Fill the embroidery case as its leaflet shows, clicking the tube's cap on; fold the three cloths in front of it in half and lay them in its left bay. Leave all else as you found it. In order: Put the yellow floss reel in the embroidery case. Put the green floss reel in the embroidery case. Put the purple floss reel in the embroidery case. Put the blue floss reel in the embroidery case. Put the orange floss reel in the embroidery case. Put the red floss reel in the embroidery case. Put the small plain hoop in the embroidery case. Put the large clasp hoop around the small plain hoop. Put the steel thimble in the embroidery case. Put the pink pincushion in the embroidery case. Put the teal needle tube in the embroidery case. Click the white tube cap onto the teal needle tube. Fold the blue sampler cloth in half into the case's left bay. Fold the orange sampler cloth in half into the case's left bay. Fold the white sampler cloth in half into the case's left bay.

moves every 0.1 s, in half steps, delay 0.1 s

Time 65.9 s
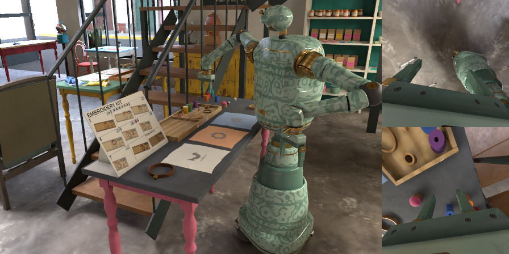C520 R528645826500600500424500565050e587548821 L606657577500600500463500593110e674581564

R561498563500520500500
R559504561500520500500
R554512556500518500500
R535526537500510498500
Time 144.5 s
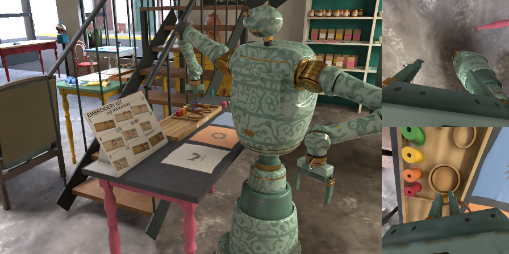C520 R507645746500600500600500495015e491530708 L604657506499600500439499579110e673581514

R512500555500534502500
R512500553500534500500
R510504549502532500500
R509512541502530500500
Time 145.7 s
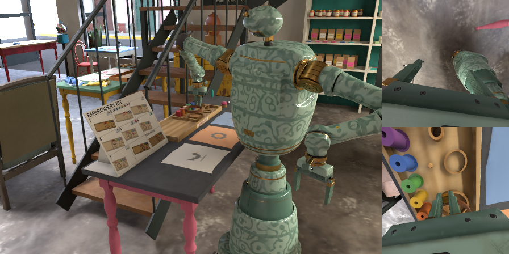C520 R510653764500600500591500458015e491546717 L604657506499600500439500579110e673581514

hold
R502502500
R504506500
R506512502
R508516503
R510516501
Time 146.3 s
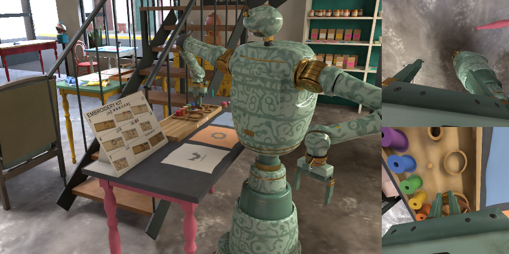C520 R511654765500600500591500458015e491547718 L604657506499600500439500579110e673581514

R510516501
R510516501
R508514503
R506512502
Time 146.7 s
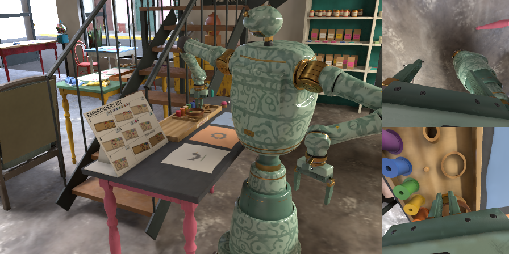C520 R513658765500600500591500458015e492549720 L604657506499600500439500579110e673581514

R506508500
R504504500
R502502500
hold
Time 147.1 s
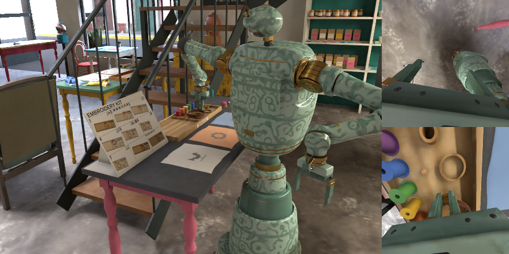C520 R514660765500600500591500458015e493551721 L604657506499600500439500579110e673581514

hold
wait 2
R498498502
R498500502
hold
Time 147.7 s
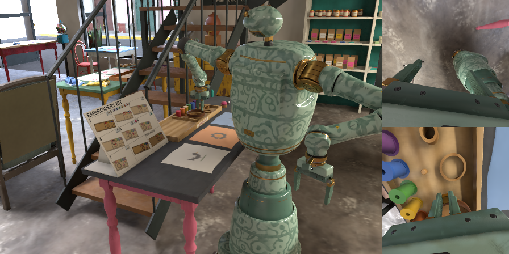C520 R514660765500600500591500458015e493551721 L604657506499600500439500579110e673581514

R500502500
R500504500
R500506500
R500506500
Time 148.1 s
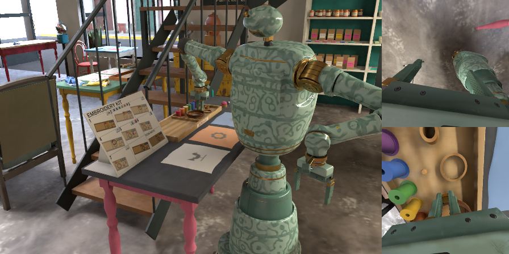C520 R514661765500600500591500458015e493551721 L604657506499600500439500579110e673581514

R500504500
R500506500
R500506500
R502506500
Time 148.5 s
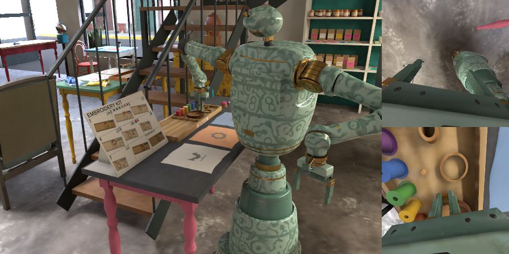C520 R514662765500600500591500458015e493552721 L604657506499600500439500579110e673581514

R500506500
R500506500
R500506500
R500506500
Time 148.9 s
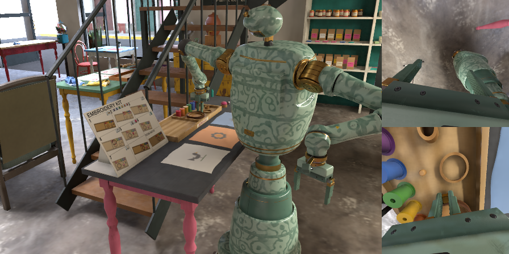C520 R514664765500600500591500458015e494553722 L604657506499600500439500579110e673581514

R500506500
R500506500
hold
R500500500
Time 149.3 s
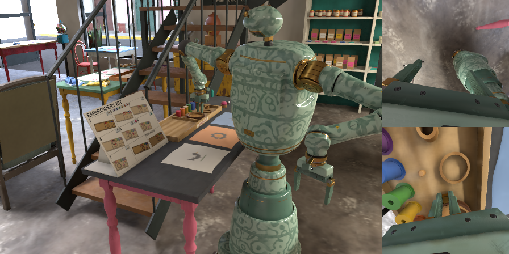C520 R514665765500600500591500458015e494554722 L604658506499600500439499579110e673581514

hold
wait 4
R500500500500500500518
hold
hold
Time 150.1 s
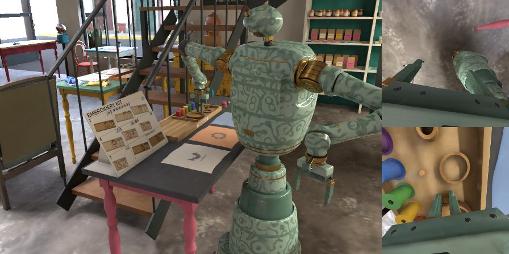C520 R514665765500600500591500458031e494554722 L604657506499600500439500579110e673581514

hold
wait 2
R502484500
R502466498
R498446496
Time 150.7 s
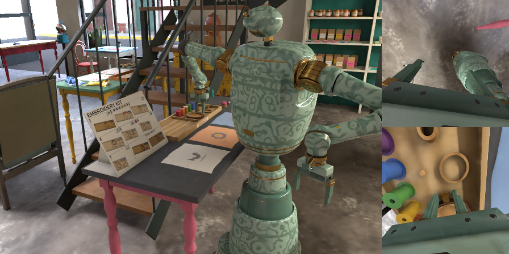C520 R514663765500600500591500458033e494553722 L604657506499600500439500579110e673581514

R498440494
R499452492500490500500
R499472490498476500500
R499484490498470500500
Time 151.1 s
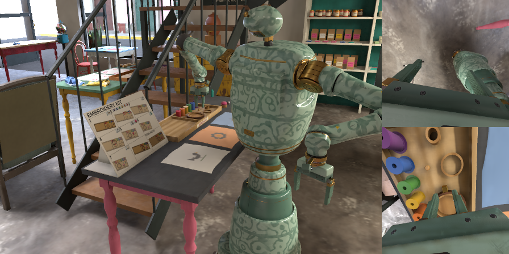C520 R513652764500600501593500463033e492546717 L604658506499600500439500579110e673581514

R497488492500468500503
R499490490500468500500
R499490488500468500500
R497490488500470500500
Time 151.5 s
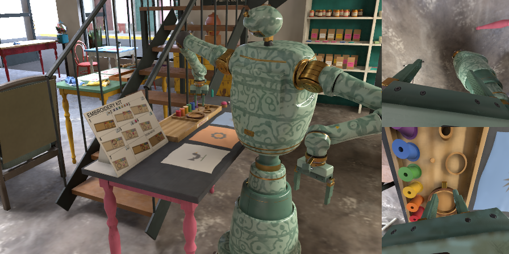C520 R513650762500600500599500485036e492542716 L604657506499600500439500579110e673581514

R497490488500470500500
R497490486500468500500
R497490486500468500500
R497490486500468500500
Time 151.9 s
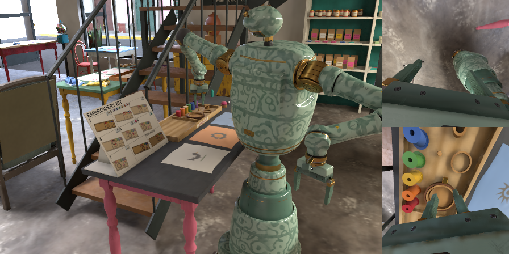C520 R512648759500600500600500508036e492539715 L604657506499600500439500579110e673581514

R497490486500468500503
R497490488500468500500
R497490488498470500500
R497490488500470500500
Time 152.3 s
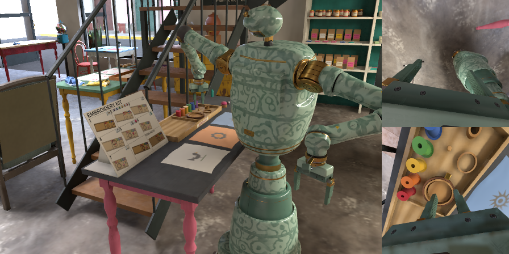C520 R512646756499600500595501531039e493535714 L604657506499600500439500579110e673581514

R497490488500470500500
R499492488500474498500
R499494492500482498500
R498496496500490500500
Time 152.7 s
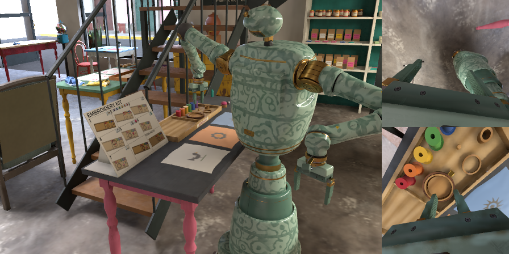C520 R511644754500600500587500549039e494532712 L604657506499600500439500579110e673581514

R500498498
R502498498500498500500
R500500500
R500500500
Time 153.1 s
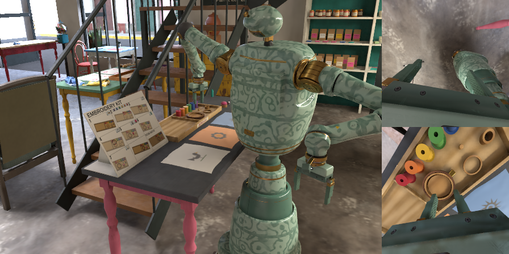C520 R511643753500600500585500552039e494531712 L604657506499600500439500579110e673581514

hold
hold
B497499499
B493496498
B487493497
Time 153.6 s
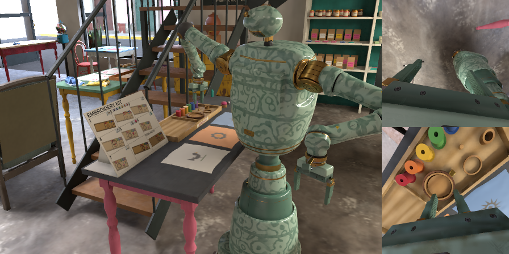C520 R511644753500600500585500552039e494531712 L604658507500600500439499579110e673581514

B482490496
B476487494
B472485493
B467483492
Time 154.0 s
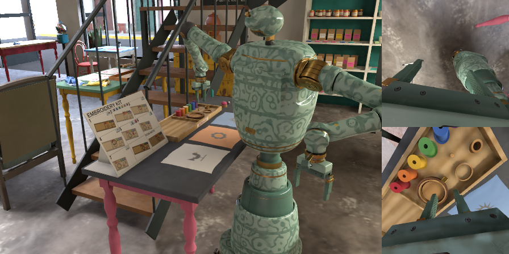C520 R516643762500600500586500551039e499531721 L606658514500600500440499580110e675581520

B464480491
B460478490
B457477489
B454476489
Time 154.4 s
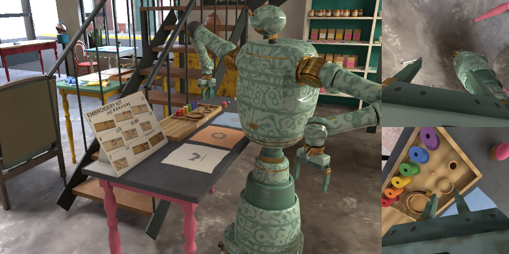C520 R527644779500600500587500549039e508531739 L610658529500600500442499581110e679581534

B453475488
B452474488
B451474488
B451474488
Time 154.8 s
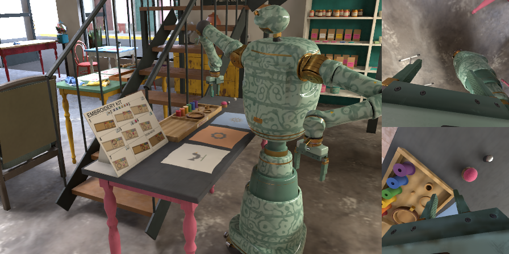C520 R541644802500600500589500546039e521531762 L616657549499600500444500583110e685581551

B452475488
B453475488
B455476489
B457477490
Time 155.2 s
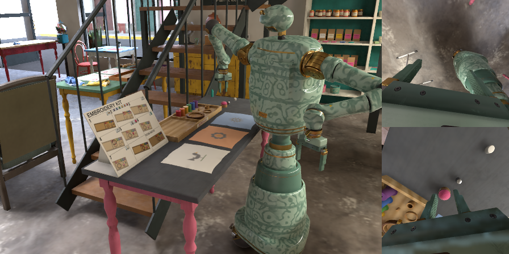C520 R557644824500600500590500543039e536531785 L623657569499600500447500585110e692581569

B461479490
B464481491
B468483492
B473486493
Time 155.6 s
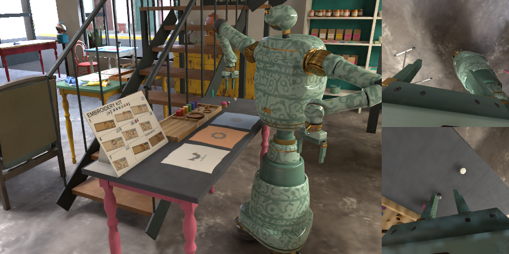C520 R571644843500600500592500540039e548531804 L629657586499600500450500587110e698581583

B478488494
B483491496
B488493498
B494496499
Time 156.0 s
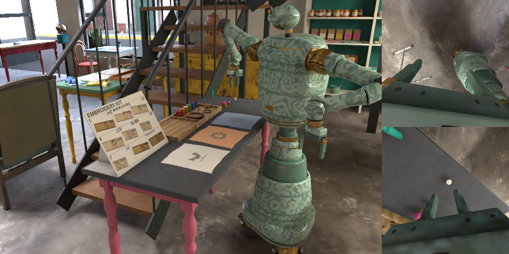C520 R579644853500600500592500539039e556531815 L633657595499600500451500587110e702581592

hold
hold
hold
hold
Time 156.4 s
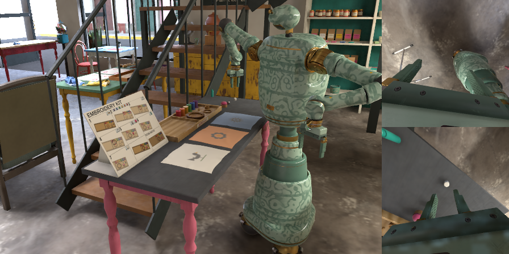C520 R580644855500600500592500538039e557531817 L633658597500600500452500587110e703581593

hold
hold
hold
R493504487500492500500
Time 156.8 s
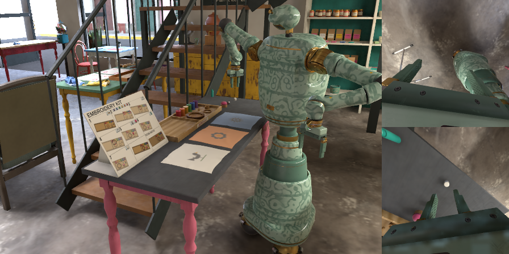C520 R580644855500600500592500538039e557531817 L633657597499600500452500587110e703581593

R486508473500484500500
R477512456500476500500
R474516446500470500500
R473518442500466500500
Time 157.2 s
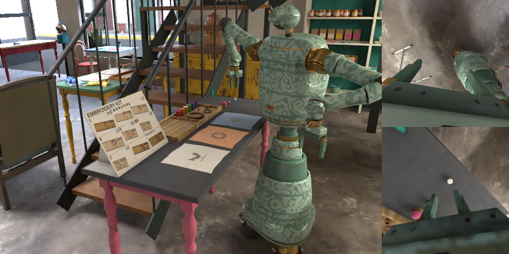C520 R578645850500600500588500548039e557529816 L633657597500600500452500587110e703581593

R471518441500466500500
R470518443500466500500
R470518443500466500500
R474520448500468500500
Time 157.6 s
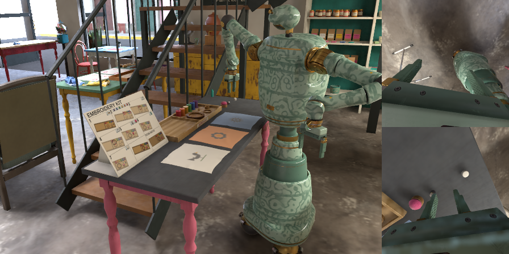C520 R571649838500600500573500568039e561525816 L633657597500600500452500587110e703581593

R478522454498470500500
R486528469498482498500
R493534483
R496526494
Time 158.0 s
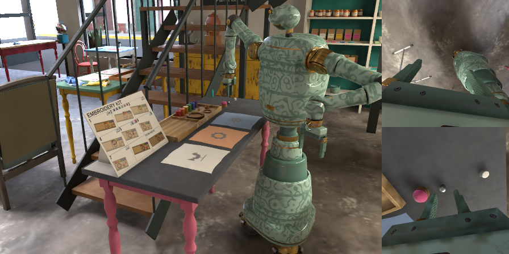C520 R567654828500600500558500581039e572526824 L634657597499600500452499587110e703581593

R498514498
hold
R502502500
hold
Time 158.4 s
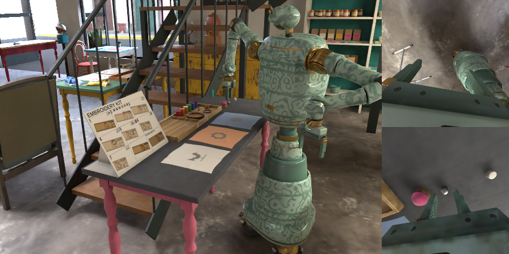C520 R566658827500600500558500582039e577531828 L633657597499600500452500587110e703581593

hold
R498506500
R498512498
R500520500500500502500
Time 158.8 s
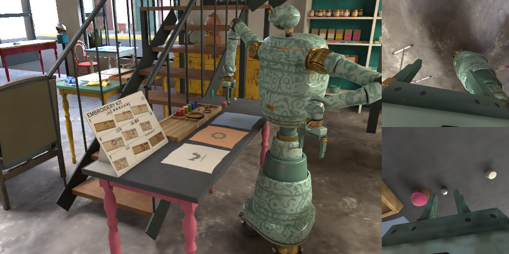C520 R566658827501600500558500581039e577531829 L633657597499600500452500587110e703581593

R502524502500500502497
R500526500
R500526500
R500522500
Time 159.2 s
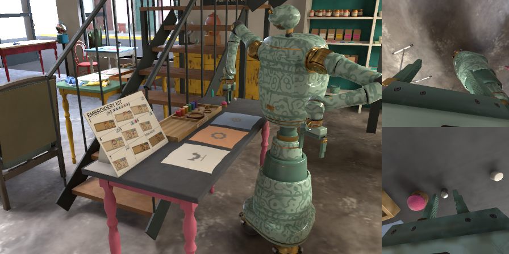C520 R566663827500600499558501581036e579537832 L634657597499600500452500587110e703581593

R500516500
R500508500
R500504500
hold
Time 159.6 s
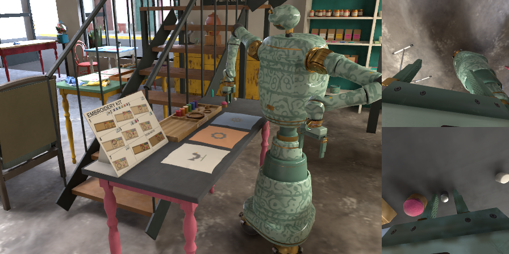C520 R566667827500600499558501582036e579540833 L633657597499600500452500587110e703581593

hold
hold
R500500500502500500497
hold
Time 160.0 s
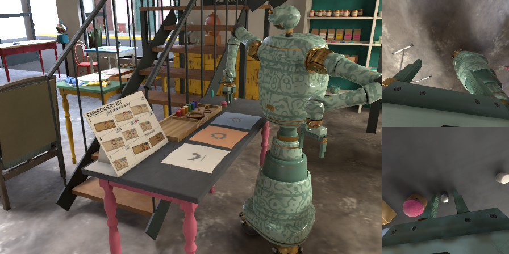C520 R566667827500600500558500582035e579541833 L633657597499600500452500587110e703581593

R500498500500500500497
hold
R500500500500500500497
hold
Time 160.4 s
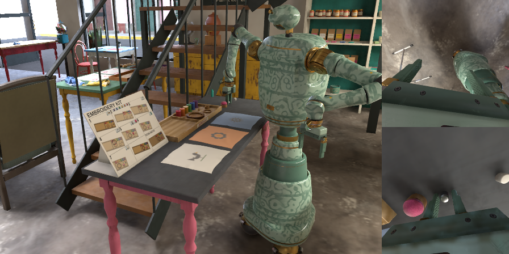C520 R566667827500600500558500582027e580541834 L633657597499600500452500587110e703581593

R500500500500500500497
hold
R500498500500500500497
hold
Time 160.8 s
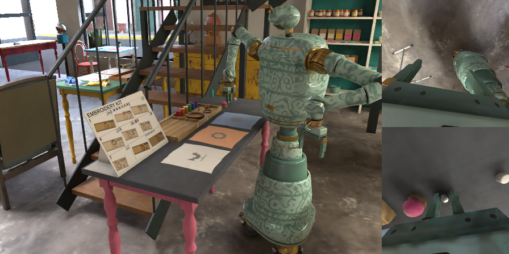C520 R566667827500600500558500582021e580541834 L633657597499600500452500587110e703581593

R500500500500500500497
hold
R500500500500500500497
hold
hold
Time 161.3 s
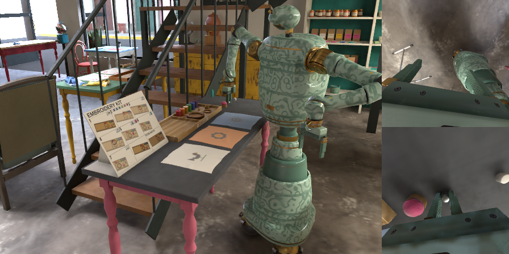C520 R566667827500600500558500582019e580541834 L633657597499600500452500587110e703581593

hold
R500482500
R500462500
R502440500
R496428496
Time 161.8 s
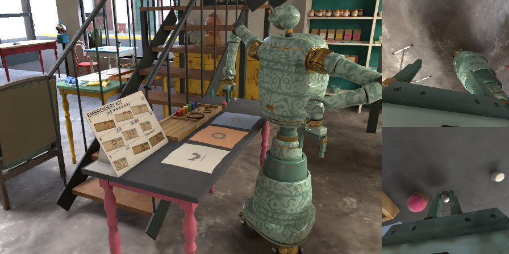C520 R566662827500600500558500582019e580537832 L633657597500600500452500587110e703581593

R477432482500498500500
R460450469500496500500e456450450
R447474458498496500500e476480476
R440490451498496500500e486502495
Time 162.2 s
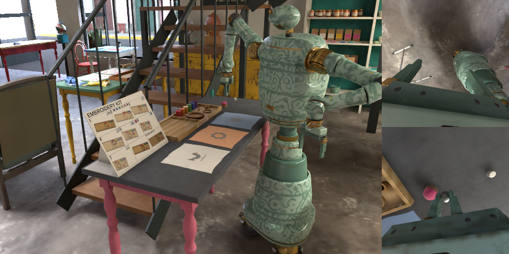C520 R560649823500600501557499582019e573523822 L633658597500600500452500587110e703581593

R438498449500496500500
R438500449500496500500
R436500451500496500500
R436500451500496500500
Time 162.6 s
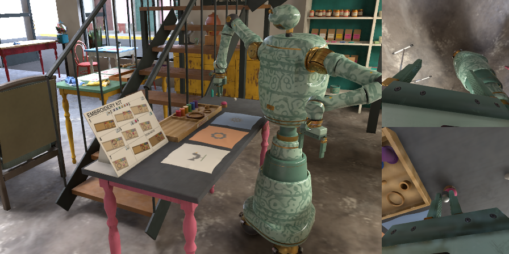C520 R547649812500600500554500584019e569524821 L633658597500600500452500587110e703581593

R436500451500496502500
R436500451498496502500
R436498451498496500500
R436498451500496500500
